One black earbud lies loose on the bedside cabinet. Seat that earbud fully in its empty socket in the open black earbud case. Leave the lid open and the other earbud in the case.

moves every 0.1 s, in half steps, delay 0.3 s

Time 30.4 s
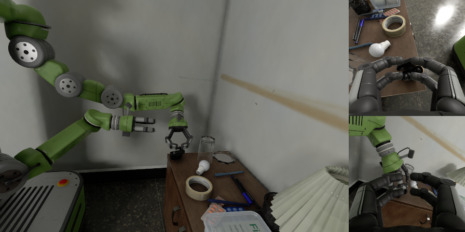C519 R485572421598508515518455412012t518486631i518514631m482514631r482486631e390582343 L513596418510570429401509495013t518515631i518486631m482485631r482514630e432548444

L497500500502500501500
L500500497512500507500
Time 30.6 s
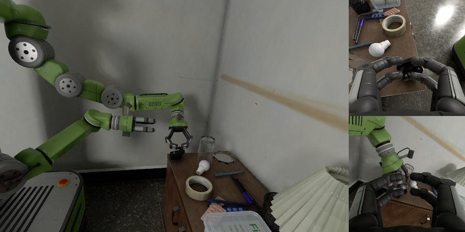C519 R485572421598508515517455412012t518486631i518514631m482514631r482486631e390582343 L513596418510570429401509495013t518515631i518486631m482485631r482514630e432548444

L502500491523500509500
L503500490527500510500
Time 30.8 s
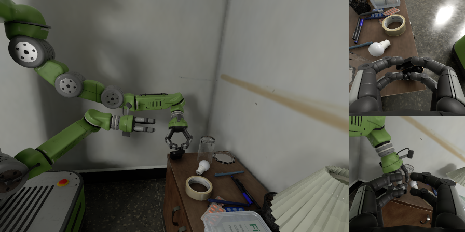C519 R485572421598508515517455412012t518486631i518514631m482514631r482486631e390582343 L513597418510570429401509495013t518515631i518486631m482485631r482514630e432548444

L502502491525500511500
L502502494518500509500
